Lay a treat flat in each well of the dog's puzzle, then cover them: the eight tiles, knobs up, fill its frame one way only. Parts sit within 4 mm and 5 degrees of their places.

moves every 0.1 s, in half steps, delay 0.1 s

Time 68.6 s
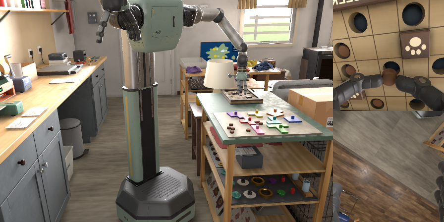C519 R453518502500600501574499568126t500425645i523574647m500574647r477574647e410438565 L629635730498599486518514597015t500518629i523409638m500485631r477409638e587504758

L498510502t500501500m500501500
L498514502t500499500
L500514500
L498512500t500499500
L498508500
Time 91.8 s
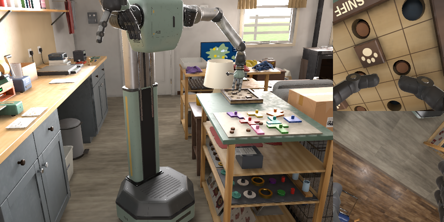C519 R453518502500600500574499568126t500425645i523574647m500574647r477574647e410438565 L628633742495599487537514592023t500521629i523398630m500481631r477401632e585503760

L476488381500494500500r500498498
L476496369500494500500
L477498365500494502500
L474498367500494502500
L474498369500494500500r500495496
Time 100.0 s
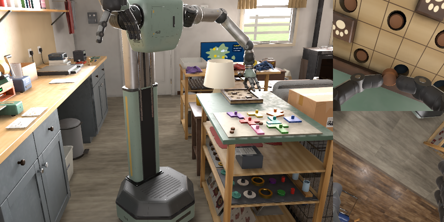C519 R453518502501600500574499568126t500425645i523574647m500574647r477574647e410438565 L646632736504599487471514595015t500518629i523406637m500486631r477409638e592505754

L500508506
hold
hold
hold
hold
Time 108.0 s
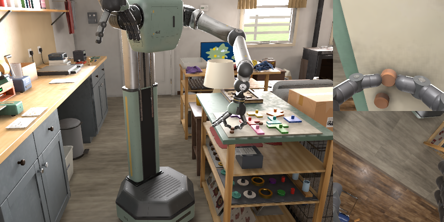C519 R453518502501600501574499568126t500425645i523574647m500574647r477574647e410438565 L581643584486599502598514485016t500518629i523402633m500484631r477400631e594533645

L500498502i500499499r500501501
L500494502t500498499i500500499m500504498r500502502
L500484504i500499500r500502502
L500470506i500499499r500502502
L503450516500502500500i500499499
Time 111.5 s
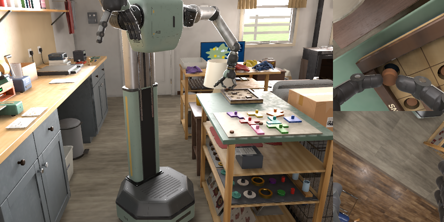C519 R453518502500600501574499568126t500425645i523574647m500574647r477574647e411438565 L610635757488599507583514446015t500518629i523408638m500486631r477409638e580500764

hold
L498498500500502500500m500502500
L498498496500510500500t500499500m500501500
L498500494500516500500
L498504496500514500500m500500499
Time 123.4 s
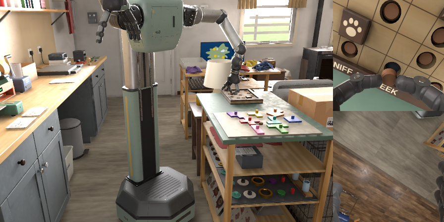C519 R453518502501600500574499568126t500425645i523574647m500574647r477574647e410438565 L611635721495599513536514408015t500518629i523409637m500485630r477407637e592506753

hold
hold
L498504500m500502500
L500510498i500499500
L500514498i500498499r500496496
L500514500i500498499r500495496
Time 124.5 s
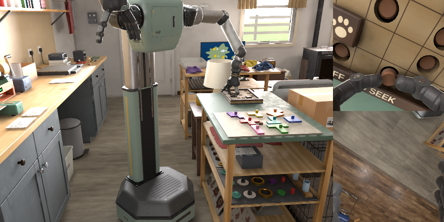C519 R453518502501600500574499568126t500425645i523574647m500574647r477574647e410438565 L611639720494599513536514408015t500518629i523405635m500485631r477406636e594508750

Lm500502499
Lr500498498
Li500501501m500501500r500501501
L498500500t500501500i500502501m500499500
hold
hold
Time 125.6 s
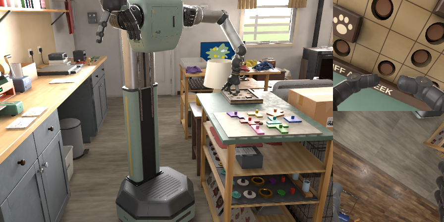C519 R453518502501600500574499568126t500425645i523574647m500574647r477574647e410438565 L611635717495599513534514407021t500520629i523401632m500481631r477403634e594507751

L510488384500520500500i500498498r500496496
L512496370500524500500r500497497e563520403
L510498368500524500500r500496496e562516387
L512496370500524498500i500498498r500496496
L508498370500524498500i500498498
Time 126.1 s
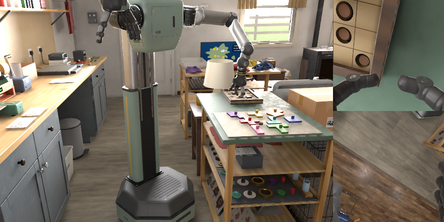C519 R453518502500600500574499568126t500425645i523574647m500574647r477574647e410438565 L614631690497599513518514403022t500521628i523400632m500481631r477401632e607511731

L508498372500524500500
L508498372500522500500
L510498370500522500500
L510500372500524500500i500497498
L512502370498524500500
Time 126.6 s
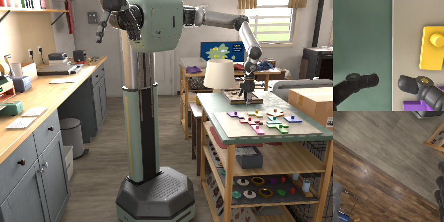C519 R453518502501600500574499568126t500425645i523574647m500574647r477574647e410438565 L618631650501599514493514401022t500521629i523402633m500481631r477401633e614516698

L510504372500524498500i500496496
L510504372500524498500i500497497e470510366
L510506376498524500500e460510372
L510506386498520500500r500496496
L506506410500516498500
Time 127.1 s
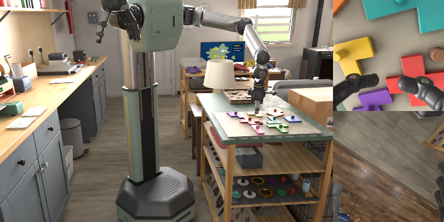C519 R453518502500600500574499568126t500425645i523574647m500574647r477574647e410437565 L621632618503599514473514405022t500521629i523398630m500481631r477401633e608519663

L505502440498512498500
L503500474
L502500494498502500500r500496496
hold
hold
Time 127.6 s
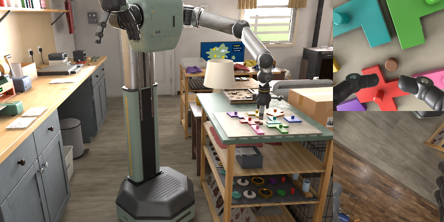C519 R453518502501600501574499568126t500425645i523574647m500574647r477574647e410437565 L623634599505599513462514408022t500521629i523398629m500481631r477402633e600522649

hold
Lr500496496
hold
L500498504
L502498506
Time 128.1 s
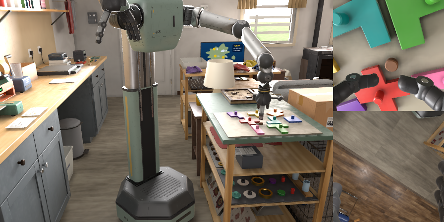C519 R453518502501600501574499568126t500425645i523574647m500574647r477574647e410437565 L623634599505599513462514409022t500521629i523398629m500481631r477402633e601522649

Lr500496496
hold
hold
L500512502r500493494
L500528504
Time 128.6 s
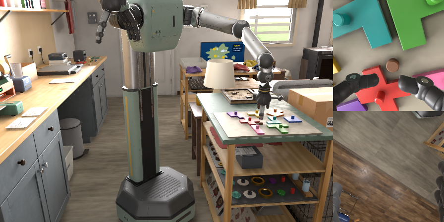C519 R453518502501600501574499568126t500425645i523574647m500574647r477574647e410437565 L623634599505599513462514408022t500521629i523398629m500481631r477402633e601521649

L500534504r500496496
L500530504
L498522502
L498514504r500497497
L500506504r500496496
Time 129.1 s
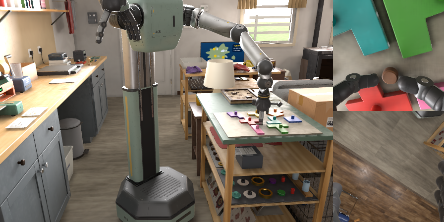C519 R453518502501600501574499568126t500425645i523574647m500574647r477574647e410437565 L623642599505599513462514409022t500521629i523398629m500481631r477401633e597527646

Lr500496496
Lr500496496
Lr500496496
Lt500498500m500502499r500496496
Lt500495500m500506499
L500500504m500505500
Lm500505500
Lt500502500m500501500r500496496
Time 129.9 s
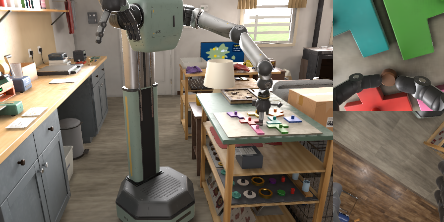C519 R453518502501600501574499568126t500425645i523574647m500574647r477574647e410437565 L623643600505599513462514408016t500518629i523398629m500484631r477402633e597528646

L500500502t500501500i500502502m500504498r500498498
Li500505504r500499500
L498498504t500498499i500506505r500501500
L498494504i500506505r500501500
L500484504i500506504r500503502
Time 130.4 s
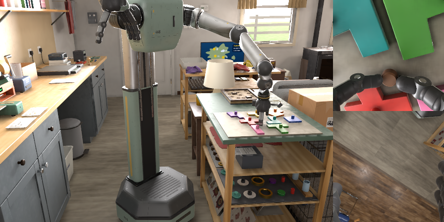C519 R453518502501600501574499568126t500425645i523574647m500574647r477574647e410437565 L623643600505599513462514408015t500518629i523402633m500485630r477403634e597528646

L502470506i500506504r500505504
L503450516500498500500
L502438532500494500500
L509450565500488500500
L515470599500484500500
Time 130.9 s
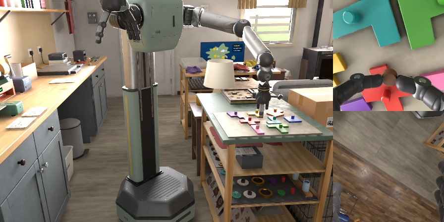C519 R453518502501600501574499568126t500425645i523574647m500574647r477574647e410437565 L624633602505599513464514408015t500518629i523408637m500485630r477408637e603521653

L518490623500480502500
L520496633500476502500
L519500635502476500500
L519500637502476500500
L517500637500476502500
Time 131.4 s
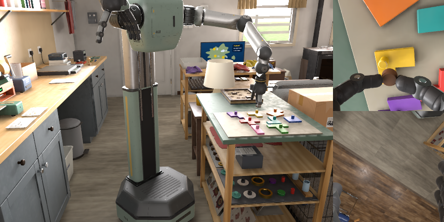C519 R453518502501600501574499568126t500425645i523574647m500574647r477574647e410437565 L629629638503599514485514402015t500518629i523409637m500485630r477408638e614516683

L517500635500476500500
L520500633500478500500
L519500637500476500500
L518498633500476500500
L519498635500476500500
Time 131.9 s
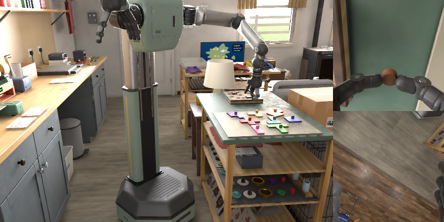C519 R453518502501600501574499568126t500425645i523574647m500574647r477574647e410438565 L634629675499599514508514401015t500518629i523409637m500485630r477408638e612513715

L518498633500478502500
L518500633500478500500
L518500633500476500500
L517498635502476500500
L520498631502478500500
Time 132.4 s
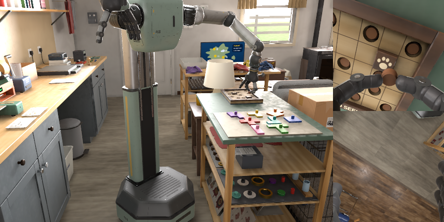C519 R453518502501600501574499568126t500425645i523574647m500574647r477574647e410438565 L640629713495599513530514406015t500518629i523409637m500485630r477408638e603509739

L518498631500476500500
L518498631500476498500
L516502627500478498500
L515512611500480500500
L512522585500486500500
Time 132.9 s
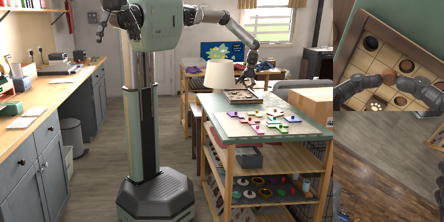C519 R453518502501600500574499568126t500425645i523574647m500574647r477574647e410437565 L645630749493599512550514414015t500518629i523409637m500485630r477408638e596508748

L506524550500492500500
L501516520500496498500
L498508506
L496500502
hold
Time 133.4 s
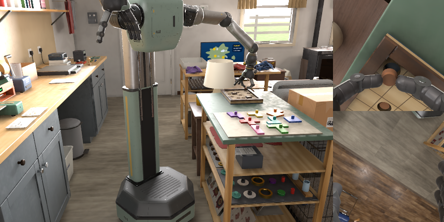C519 R453518502500600500574499568126t500425645i523574647m500574647r477574647e410437564 L646635758492599511554514417015t500518629i523409637m500485630r477408638e598510746

hold
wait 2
L498498498
L496498496
hold
hold
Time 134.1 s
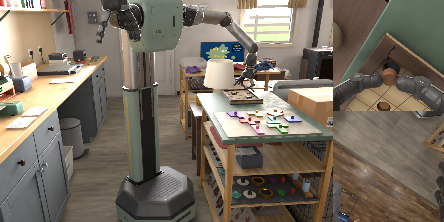C519 R453518502500600500574499568126t500425645i523574647m500574647r477574647e410437565 L646635758492599512554514417015t500518629i523409637m500485630r477408638e598510746

hold
L498500500t500498500
L498504500i500499500
L498506500t500499500i500498499r500499499
L498506500m500502499r500498498
L498506502i500498499r500497498
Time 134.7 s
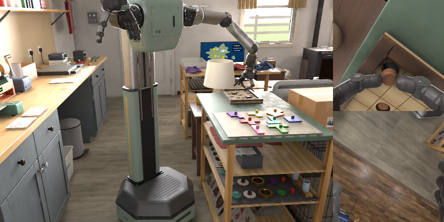C519 R453518502500600500574499568126t500425645i523574647m500574647r477574647e410437565 L646636757492599511554514417015t500518629i523407637m500485630r477408638e598511745

Li500498498r500497498
hold
L498498500i500498498r500499499
Lr500499499
hold
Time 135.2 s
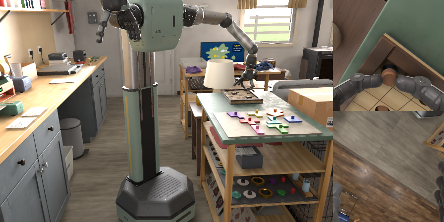C519 R453518502500600500574499568126t500425645i523574647m500574647r477574647e410437565 L646637758492599512554514417015t500518629i523405635m500485630r477405635e598511745

Lr500499499
hold
Lm500501500
L496500500t500499500m500501500
Lt500501500m500499500
Lr500501501
L498490496t500502500m500498500
L497478486496500498500t500503500i500498498m500496500r500498498
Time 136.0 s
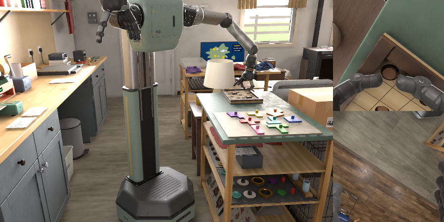C519 R453518502500600500574499568126t500425645i523574647m500574647r477574647e410437565 L646637757492599512554514417016t500519629i523404634m500485631r477404634e598512745

L494458464492500494500t500502500i500496497r500495496
L489434435485500489500i500495496r500494495e455468558
L487430433485500489500e451474558
L488450457490500494500i500497498r500497498
L495470480494500498500
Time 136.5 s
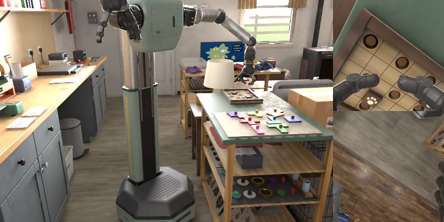C519 R453518502500600501574499568126t500425645i523574647m500574647r477574647e410438565 L645625746499600503555503416022t500521629i523399631m500481631r477399631e589505756

L498488492
hold
hold
L498498502
hold
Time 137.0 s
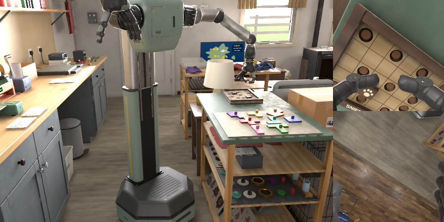C519 R453518502500600500574499568126t500425645i523574647m500574647r477574647e410438565 L644622743500600500555500416022t500521629i523397629m500481631r477398629e587504758

hold
L498498502
L498498502
hold
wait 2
B502499495
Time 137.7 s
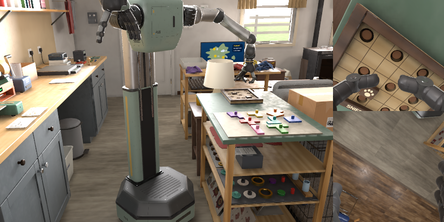C519 R453518502500600500574499568126t500425645i523574647m500574647r477574647e410438565 L644622743500600500555500416022t500521629i523397629m500481631r477398629e587504758

B509497482
B517495464
B523492450
B526491444
B526491446
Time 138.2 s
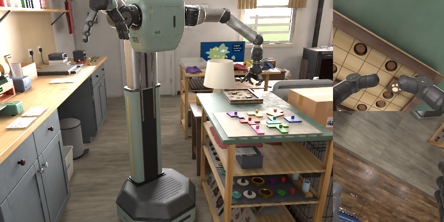C519 R440517500500600500580500560126t500425645i523574647m500574647r477574647e404438565 L653622721500600500547500411022t500521629i523397629m500481631r477398629e598504740

B520493457
B512495473
hold
hold
hold
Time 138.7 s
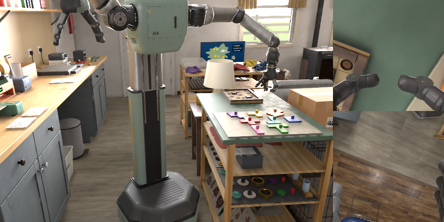C519 R421518494501600501587499549126t500425645i523574647m500574647r477574647e393438567 L662621685500600501534501406022t500521629i523397629m500481631r477398629e610504714

hold
hold
hold
hold
L496496504
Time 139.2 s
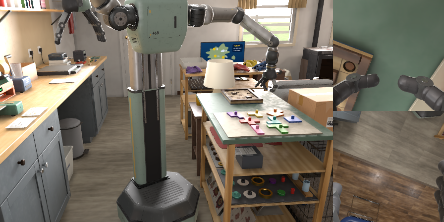C519 R422518495500600501587499549126t500425645i523574647m500574647r477574647e394438566 L662622687500600500534500406022t500521629i523397629m500481631r477398629e610504714

hold
hold
Lt500501501m500499501
Lt500510509m500490509
Lt500528517m500471517
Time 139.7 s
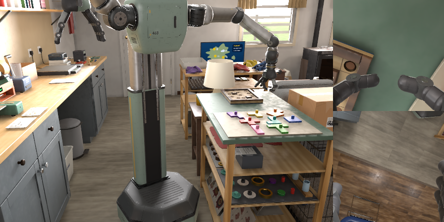C519 R421518496501600500587499549126t500425645i523574647m500574647r477574647e394438566 L662622687500600500535500406022t500521629i523397629m500481631r477398629e610504715

Lt500544516m500455515
Lt500546508m500459508
Lt500530502
Lt500517498m500485498
Lt500508498
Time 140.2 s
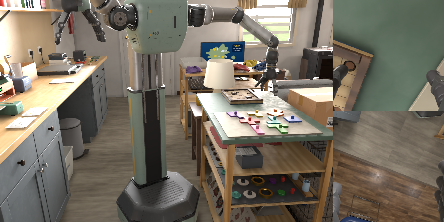C519 R421518496501600500587499549126t500425645i523574647m500574647r477574647e394438566 L662622687500600500535500406110t500564648i523397629m500436649r477398629e610504715

hold
Lt500499499m500502499
L496498500t500494500m500507500
L494498498500498500500t500491500m500510500
L492500492500496500500t500490500m500511500
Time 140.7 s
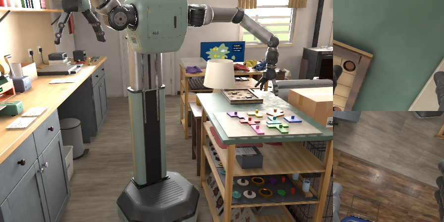C519 R421518496501600500587499549126t500425645i523574647m500574647r477574647e394438566 L662622687500600500534500406125t500572646i523397629m500430647r477398629e610504715

L489500483500494500500t500490499m500511499
L481502475500492500500t500492499m500511499
L476502467500490500500t500494499m500510499
L470502460500486500500t500494500m500511500
L464502454500482500500t500493500m500511501
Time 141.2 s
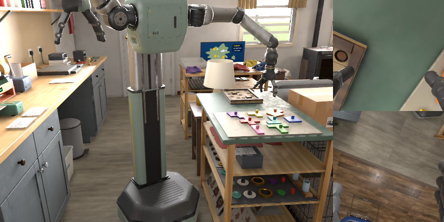C519 R422518496501600500587499549126t500425645i523574647m500574647r477574647e394438566 L659622682500600500540501408097t500560645i523397629m500445646r477398629e611504714

L462502450500482500500t500492500m500512501
L461502446500482500500t500491500m500512500
L459504444500480500500t500491500m500512500
L461504446500480500500t500491500m500511500
L461502446498480500500t500491500m500512500
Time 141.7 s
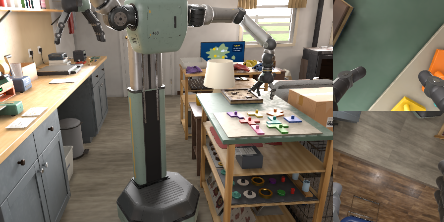C519 R421518496501600500587499549126t500425645i523574647m500574647r477574647e394438566 L649624667500600501556501417069t500550645i523397629m500463647r477398629e613505711

L461502446498480500500t500491500m500512500
L463502446500482500500t500491500m500507500
L461502444500482500500t500490500m500505500
L461504446500480500500t500489500m500504500
L461504446500480500500t500488500
